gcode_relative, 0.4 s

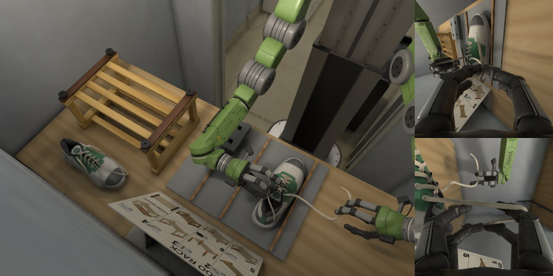R 548 20 184, -1 100 5, 0 -5 100, 40, tips 18 -27 140, 18 29 147, -18 8 132, -18 -7 132. L 490 225 172, 1 -75 -66, 3 66 -75, 0, tips 18 3 143, 18 -8 144, -18 -31 146, -18 38 146. Base. Camera 878 60 1024, -38 -31 -87, -57 82 -4

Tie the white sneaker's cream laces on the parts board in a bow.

T1 G91 G1 X0.0 Y0.0 Z0.0 A0.0 B0.0 C0.0 S41.9
T2 G91 G1 X-6.2 Y-10.7 Z25.8 A-0.2 B21.4 C17.2 S0.0
